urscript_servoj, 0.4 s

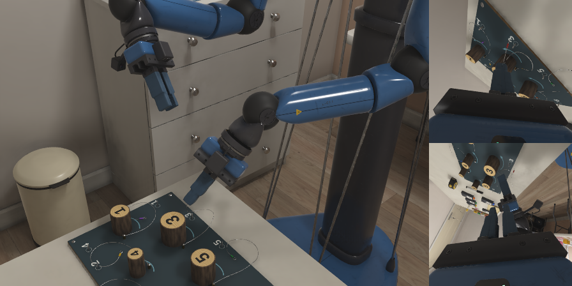R joints 4 9 103 47 -103 -108, 502 -85 1016, 10 70 -70, -85 -31 -43, 14. L joints -27 -2 89 -12 -45 59, 528 24 856, 66 -17 -73, -28 85 -45, 0. Torso joints 775. Base. Camera 958 626 1491, -52 -64 -56, -77 63 0
servoj([0.0649, 0.1556, 1.8048, 0.8138, -1.7927, -1.8915]) # right
rq_move(217) # right
servoj([-0.4699, -0.0392, 1.5507, -0.2035, -0.7843, 1.0278]) # left
rq_move(255) # left
set_torso([0.775])
set_base([0.000, 0.000, 0.0000])

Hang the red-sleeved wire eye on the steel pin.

servoj([0.0803, 0.1177, 1.7351, 0.8605, -1.7157, -1.7276]) # right
servoj([-0.3164, -0.0782, 1.5432, 0.3294, -0.6377, 0.6367]) # left
set_base([0.000, 0.000, 0.0002])
